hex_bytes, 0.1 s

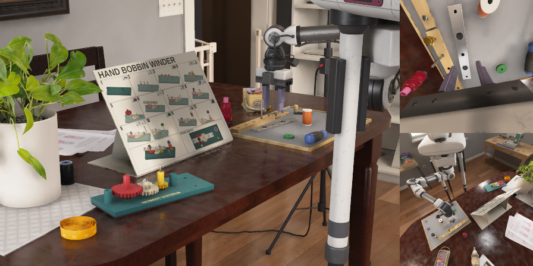R 230 503 2081, -1 100 0, 76 1 -65, 44. Base. Camera 583, 0 27 96, 100 1 0

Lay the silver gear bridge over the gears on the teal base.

8417EA80F80380F851994800800800
